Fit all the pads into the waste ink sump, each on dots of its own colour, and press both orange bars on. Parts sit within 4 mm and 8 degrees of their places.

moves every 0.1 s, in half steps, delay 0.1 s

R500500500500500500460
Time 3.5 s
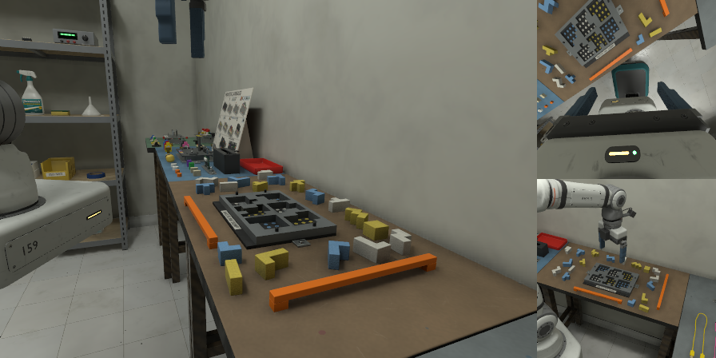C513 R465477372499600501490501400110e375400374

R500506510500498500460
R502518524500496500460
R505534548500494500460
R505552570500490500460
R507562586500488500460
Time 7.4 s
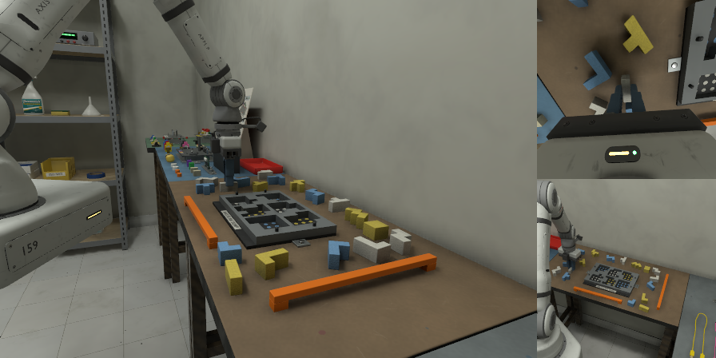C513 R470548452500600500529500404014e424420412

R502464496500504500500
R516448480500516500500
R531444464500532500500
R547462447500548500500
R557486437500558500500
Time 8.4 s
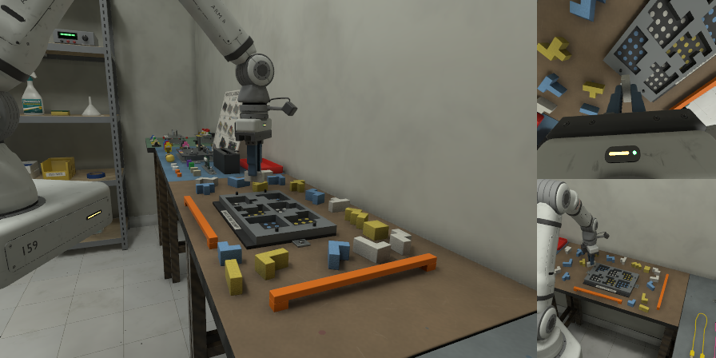C513 R490536430500600500461500408014e428417398

R559500431500560500500
R559500431500560500500
R559502433498560500500
R551508443498552498500
R537512457500540498500
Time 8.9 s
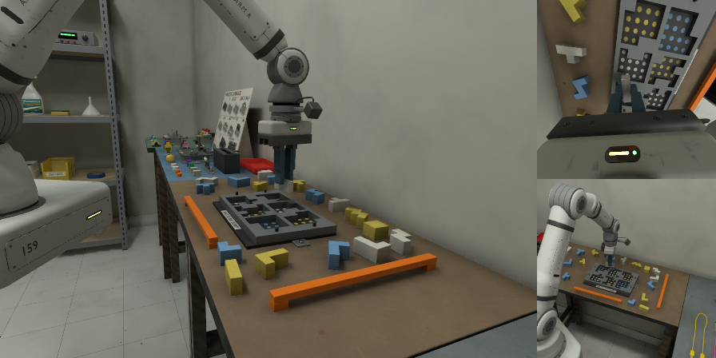C513 R507536411499600500417500445014e437421390

R522512474500524498500
R510510490
R502506498500502500500
hold
hold
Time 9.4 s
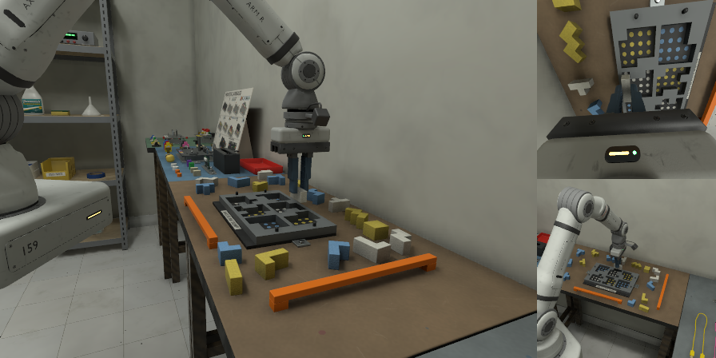C513 R513539405500600500407500463014e442424388

hold
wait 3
R500502500
R500504500
R500510500
R500516500
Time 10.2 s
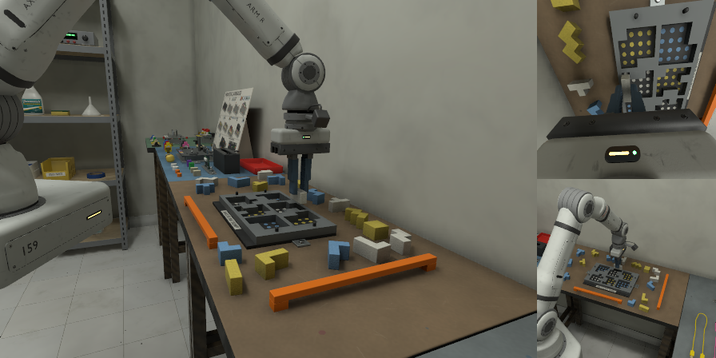C513 R513540405500600500407500462014e442424388

R500518500
R498518500
R498516500
R500516500
R500512500
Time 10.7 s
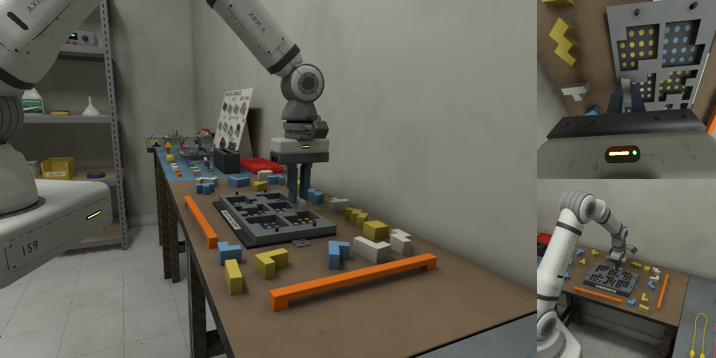C513 R513545405500600500407500462014e444426389

R500508500
R500504500
hold
hold
R500502500500500500510
R500502500500500500505
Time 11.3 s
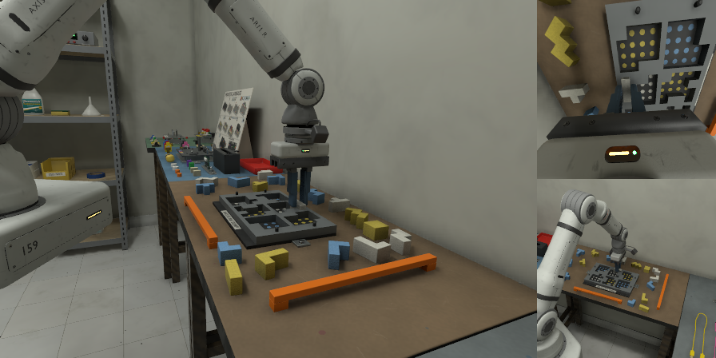C513 R513546405500600500407500462014e445427389

hold
hold
R500488500
R500470498
R502458478500506500508
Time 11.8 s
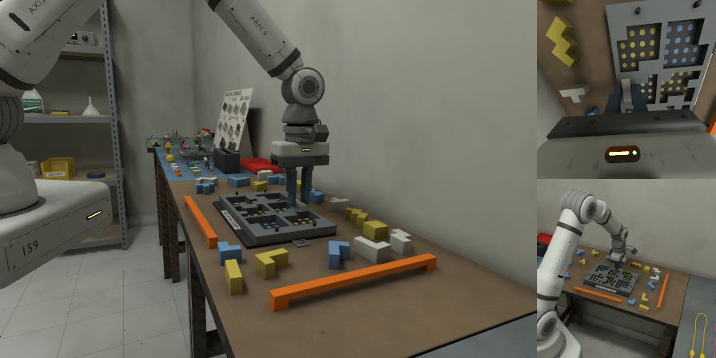C513 R513545405500600500407500462019e445427389

R507456446500516500500
R513466418500524500500
R515482400500530500500
R514494392500532500500
R514500390498534500500
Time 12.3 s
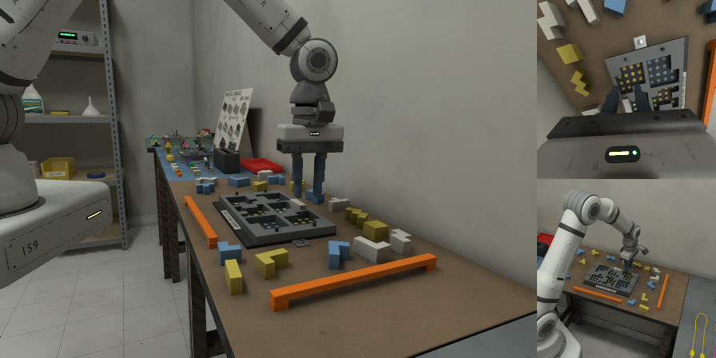C513 R516537386500600501402500481027e442423380

R516502390498534500500
R516502390500532500500
R513506400500528500500
R511514418498524500500
R507516446498518500500
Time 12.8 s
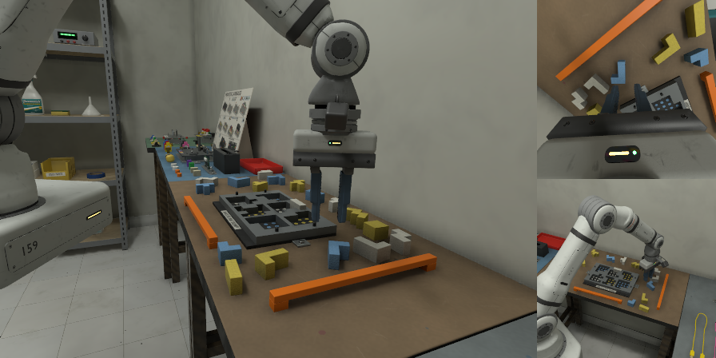C513 R520538358500600501401500511027e445425367

R504514474
R500510492
hold
R500500500
hold
hold
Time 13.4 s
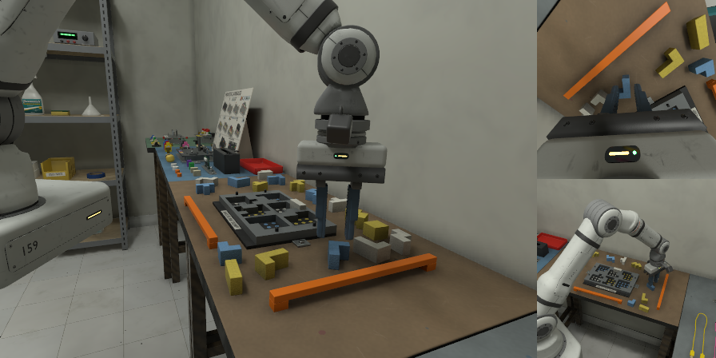C513 R521541352500600500401500516027e447428363

hold
R500510500
R502522502
R502530502
R500530500500500500484
R498522500
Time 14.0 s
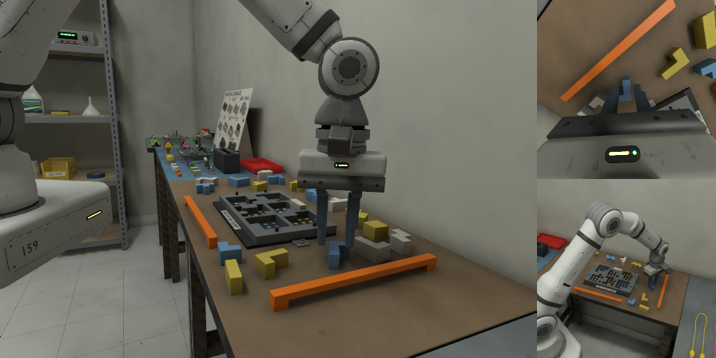C513 R521545352500600500401500516027e449430363

R500512500
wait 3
R500502500500500500496
hold
hold
R500482500
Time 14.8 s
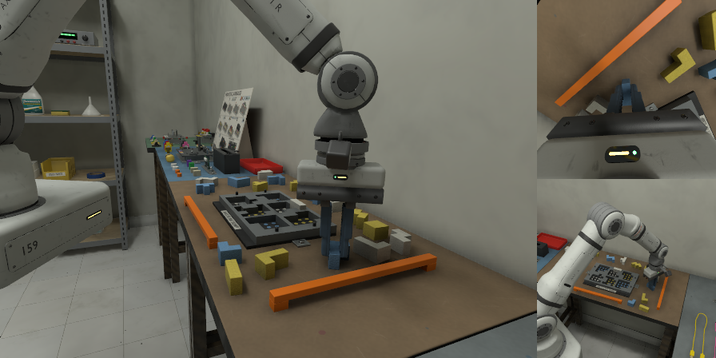C513 R521548352500600500401500516014e450431363

R498462502500496500500
R492444510500476500500
R484442520500450500500
R478464530500430500500
R475486536500418500500
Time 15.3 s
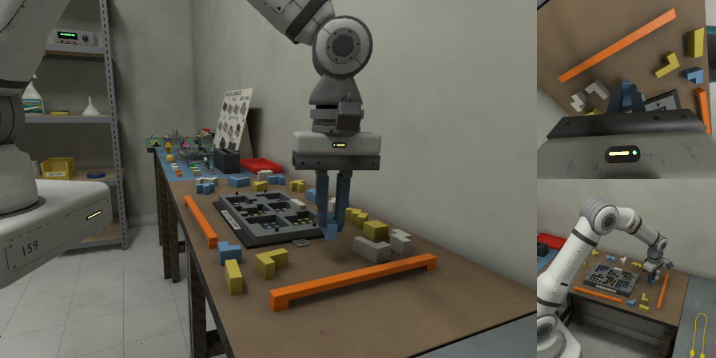C513 R519537355500600500400500491014e444425364

R475498536500414502500
R475500536500412502500
R475500536500412500500
R475500536500412500500
R475498536500412500500
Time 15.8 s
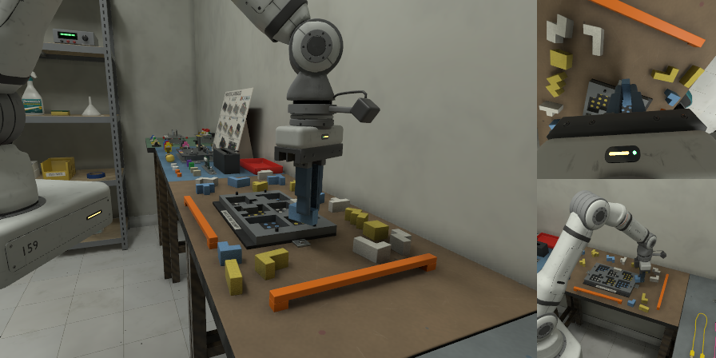C513 R512536365500600500439500421014e439421369

R475500536500412500500
R475500536500412502500
R475502536500416502500
R478506530500428500500
R482510524500442500500
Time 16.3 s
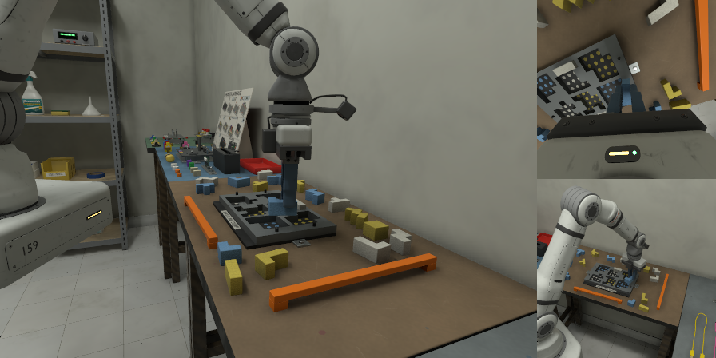C513 R505537375500600500515500401014e435418373

R488512514500464500500
R496512506500484500500
hold
hold
hold
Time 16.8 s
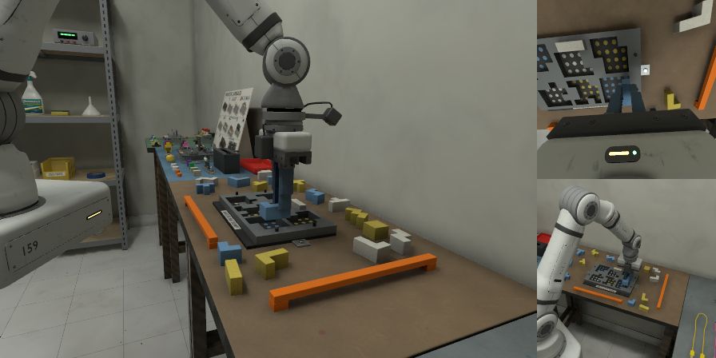C513 R503539378500600500537500407014e435418375

R500500500
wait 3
R498502500
R498506500
R500512500
R500516500
R500518500
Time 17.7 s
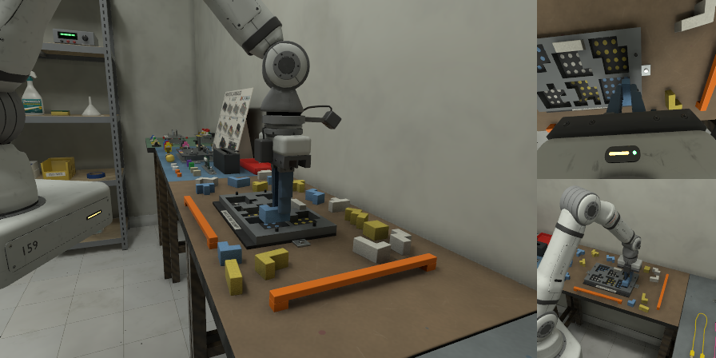C513 R503541378500600500537500407014e436418375

R498518500
R498518500
R500516500
R500512500
R500508500
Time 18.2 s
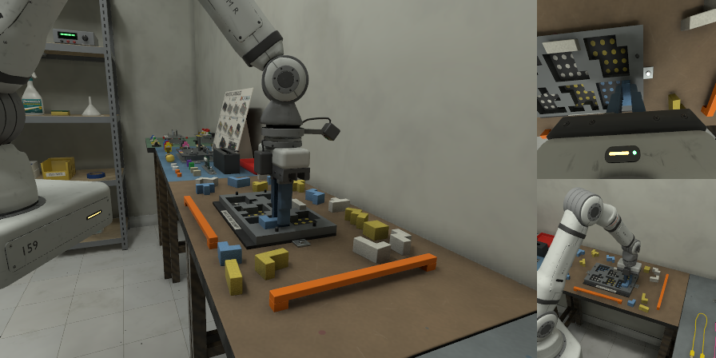C513 R503546378500600500537500407014e438420375

hold
R500502500
R500502500500498500500
hold
hold
R500502500500500500510
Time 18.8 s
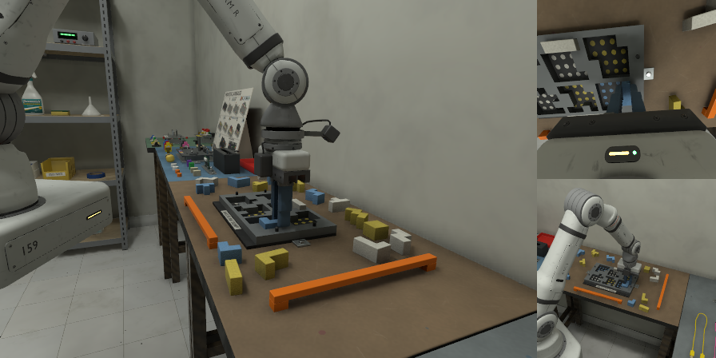C513 R503546378500600500538500407014e439421375

R500502500500500500505
hold
hold
R500496500
R500482500
R506466498498500500540
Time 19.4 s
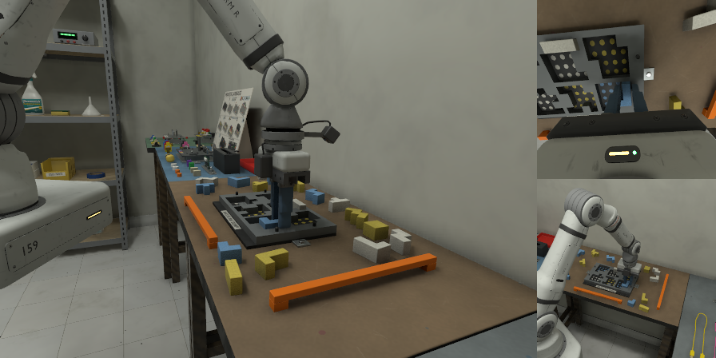C513 R503546378500600500538500407019e439421375

R528456486498496500500
R554458471500492500500
R575474457500490500500
R585490451500488500500
R589500451500486500500
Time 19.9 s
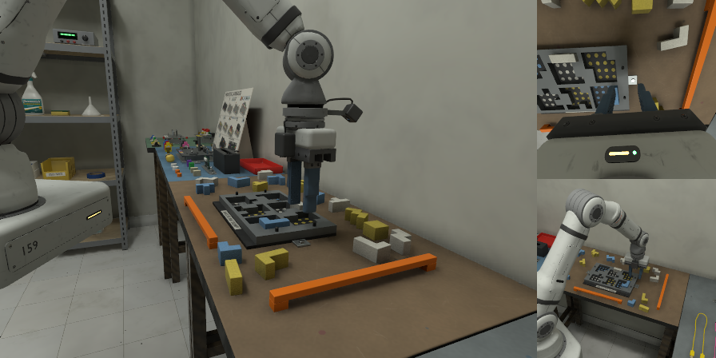C513 R513537372500600500542500409044e440421373

R587504453500486500500
R573512461500488498500
R556518469500492498500
R532514482
R514510492
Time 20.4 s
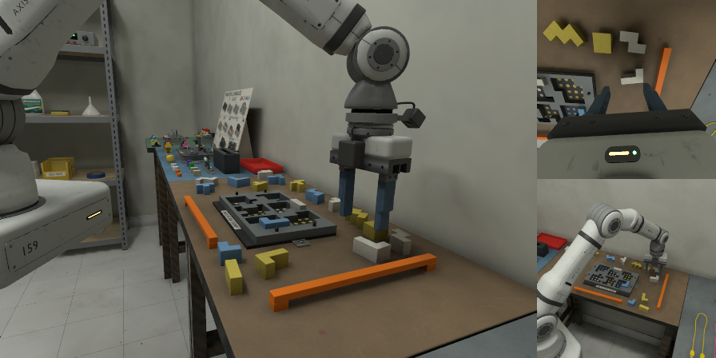C513 R534539361500600500552500415059e454435367

R502506498
R500502500
hold
hold
hold
R500510500
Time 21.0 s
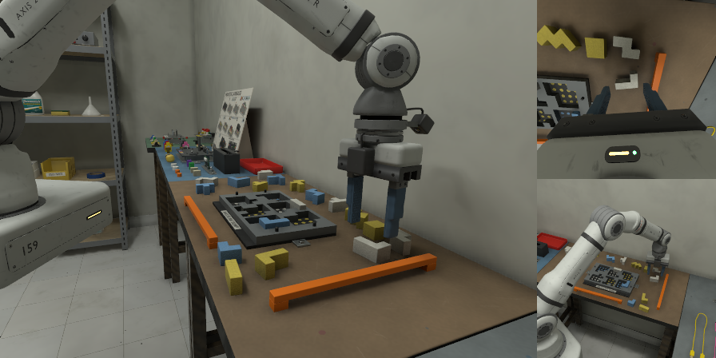C513 R536541360500600500553500415059e456437367

R502522500
R500530500
R500530500500498500484
R500522500
R500510500
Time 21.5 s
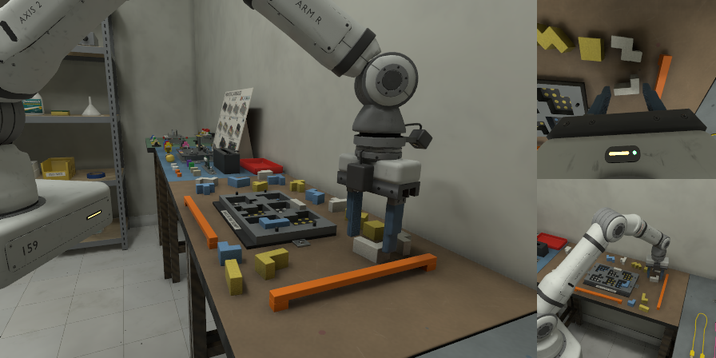C513 R536547360500600500553500415053e458439366

hold
R498502500
hold
R500502500500500500496
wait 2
R498484500
R496462504500504500500
R480444522500518500500
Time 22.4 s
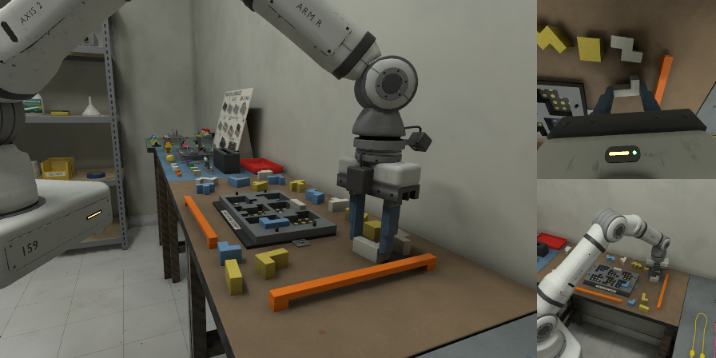C513 R536547360500600500553500415046e458439366

R461444543500534500500
R443462559500548500500
R433484569500558500500
R429498575500562502500
R429500575502564500500
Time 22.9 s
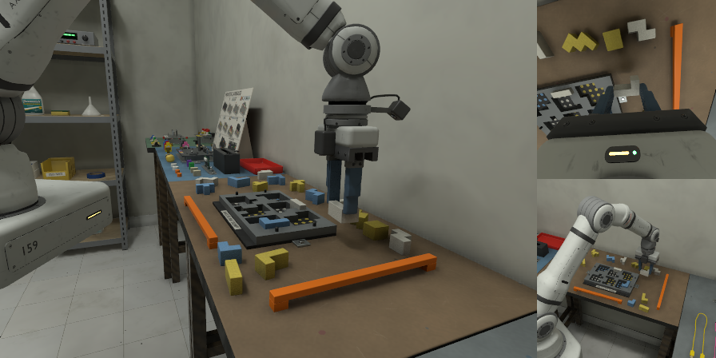C513 R525536372501600500521499402046e447427373

R429500573502564500500
R429498573502562500500
R431498575502562500500
R429500575502564500500
R429500575502564502500
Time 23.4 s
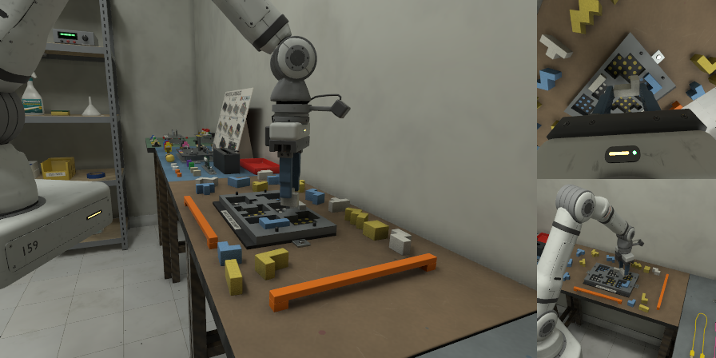C513 R505536392501600500462500407046e435418382

R429500575502562502500
R431500573502562500500
R431502571500562500500
R441506563500554500500
R455510549502542500500
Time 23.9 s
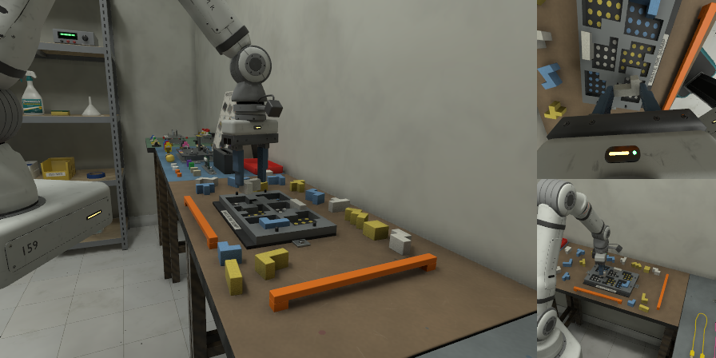C513 R486536412500600499417500444046e424412390

R472512528502524500500
R488512512502510502500
hold
R500502500
hold
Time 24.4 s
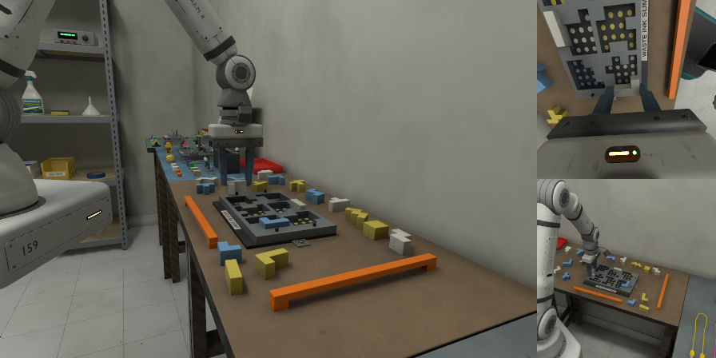C513 R479539419500600500407500463046e422412393

hold
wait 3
R502502498
R502506498
R500512498
R500514498
